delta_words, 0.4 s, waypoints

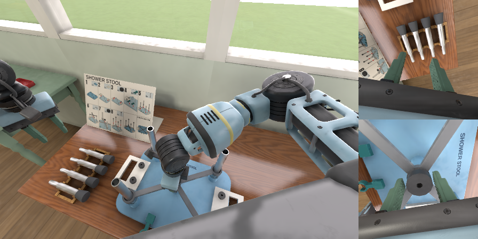R -15 522 179, 1 100 2, 24 -2 97, 52. L -390 350 261, 1 100 -1, -74 0 -68, 45. Base. Camera 653, 0 74 67, 100 0 0

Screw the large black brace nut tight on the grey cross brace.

R right 0 cw 35 tipleft 1 close 21 L right 0 B500500500
